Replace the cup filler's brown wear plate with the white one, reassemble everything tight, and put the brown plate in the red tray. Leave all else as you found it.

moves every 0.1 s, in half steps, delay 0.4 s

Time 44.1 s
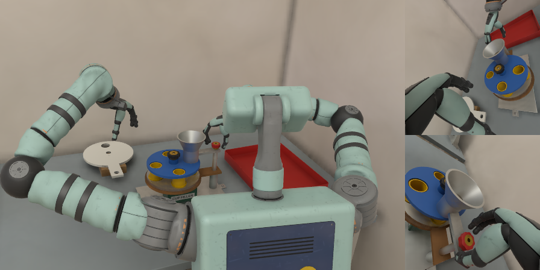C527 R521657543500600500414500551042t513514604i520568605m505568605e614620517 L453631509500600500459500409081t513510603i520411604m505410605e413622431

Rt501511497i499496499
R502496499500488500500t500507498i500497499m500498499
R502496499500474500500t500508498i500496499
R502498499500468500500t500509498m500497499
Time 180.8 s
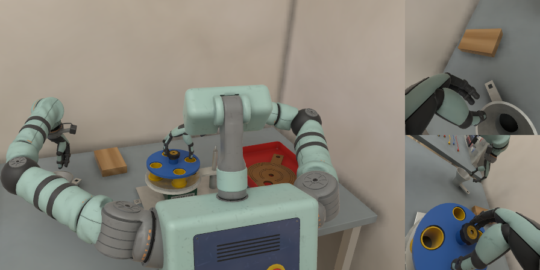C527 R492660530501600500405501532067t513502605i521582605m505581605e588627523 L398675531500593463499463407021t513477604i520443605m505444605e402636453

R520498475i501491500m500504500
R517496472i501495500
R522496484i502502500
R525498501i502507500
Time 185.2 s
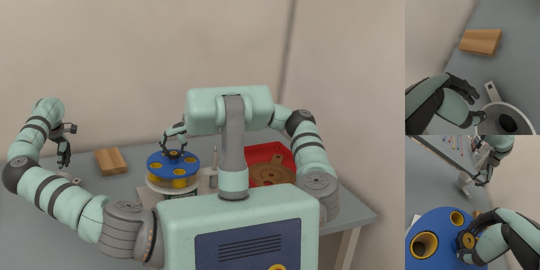C527 R487660530500600500405500530034t514516604i520562605m505563605e583628524 L398675531500593463499463407021t513477604i520443605m505444605e402636453

Rt504539484i497481494m500481493
R504496499500504500500t504537485m500482493
R504496499500524500500t503535486i498482495m500483494
R502498499500544500500t502531489i498484496m500485495
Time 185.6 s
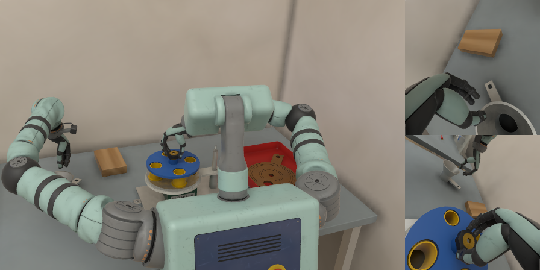C527 R487660530500600500412500548033t514516604i520561605m504562605e582623523 L398675531500593463499463407021t513477604i520443605m505444605e402636453

R502496499500554500500t502529491i499486497m501486496
R504496499500556500500t502527492i499487497m501487496
R502498499500556500500t502525493m500488496
R502498499500554500500t501524493i498488497
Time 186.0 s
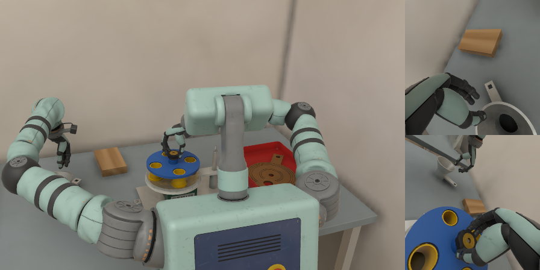C527 R487660530500600500419500558033t514516604i520562605m504562605e581621523 L398675531500593463499463407021t513477604i520443605m505444605e402636453

R502496499500556500500t502525493
R502496499500556500500t503529491i498486497m499485495
R504496499500556500500t505534488i497484496m499483494
R504496499502552501500t506535487i497483496
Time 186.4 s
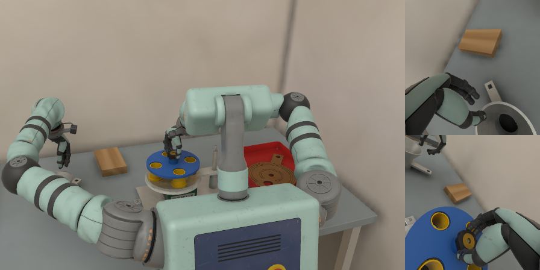C527 R487660530500600500454500589034t512516604i521562605m505563605e573610519 L398675531500593463499463407021t513477604i520443605m505444605e402636453

R504496499502532501500
R504496499500512500500
Rt507534488i498484496
Rt508532489i498485496m500484494
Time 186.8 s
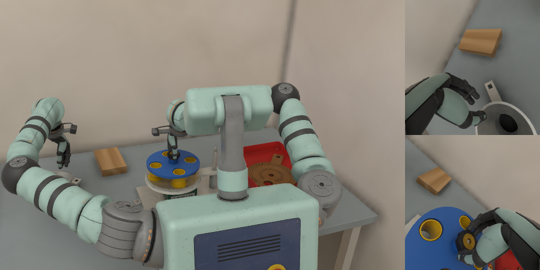C527 R487660530500600500488500599033t511516604i521561605m505563605e566604515 L398675531500593463499463407021t513477604i520443605m505444605e402636453

Rt506525493i498489497m500488496
R505498497t502509499i499496499m500496499
Rt499500500i499501500m499500500
Rt499499500i499501500m499501500
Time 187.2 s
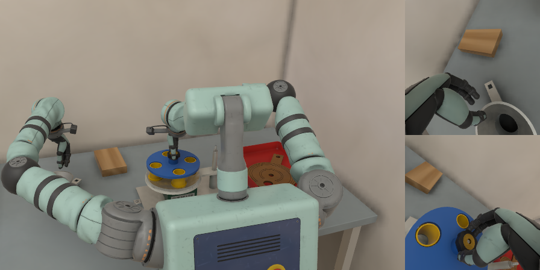C527 R487660530500600500498500600033t511516604i521561606m505563605e562601512 L398675531500593463499463407021t513477604i520443605m505444605e402636453

Rt500499500i499502500m499502500
Rt500498500i500502500m500502500
R502496499500494500500t500494500i500505500m500505500
R502498499500460500500t501491500i499509500m500508500
R502498499500426500500t502495500i499507500m500505500
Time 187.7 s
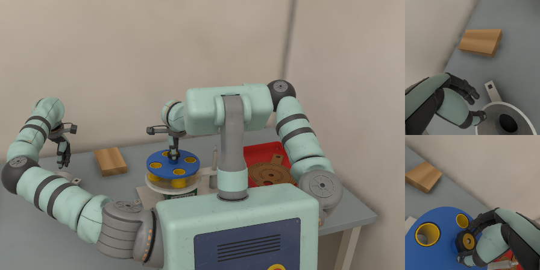C527 R487660530500600500498500600038t510513605i521563606m505564605e562601512 L398675531500593463499463407021t513477604i520443605m505444605e402636453

R504498499500410500500i499503500
R504496499499408502500
R502496499498408501500t501501500
R501496498500408500500
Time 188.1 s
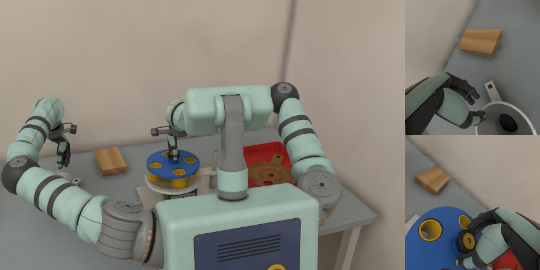C527 R487660530501600500470500595052t511506605i520571606m505571606e569607516 L398675531500593463499463407021t513477604i520443605m505444605e402636453

R501498498499406502500
R502498499499408502500
R504498501499408502500
R502496501499408502500
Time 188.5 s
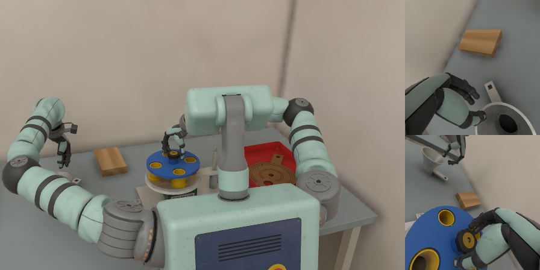C527 R488660530501600500421501561052t512507605i520571606m505572605e579618522 L398675531500593463499463407021t513477604i520443605m505444605e402636453

R501496498500408500500
R501498496500414500500
R501498496499446502500
R502498499499480502500
